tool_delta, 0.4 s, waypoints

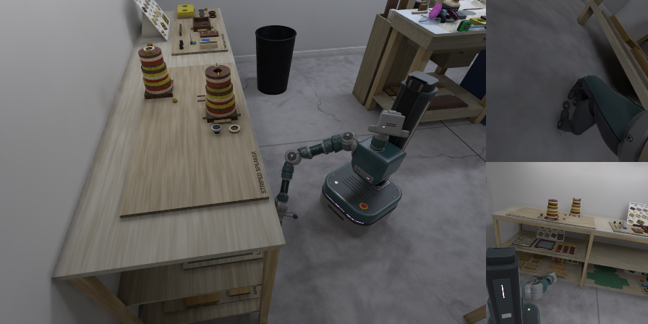R 191 1587 877, 0 100 -1, -39 -1 -92, 15, tips 17 26 106, 17 68 108, 7 44 74, -10 41 66, -22 39 60. Base. Camera 1584, -1 71 70, 100 1 0

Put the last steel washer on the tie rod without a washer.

R500499501501500501493t500505500i500495499m500500497r500500497l501501497 B500500500
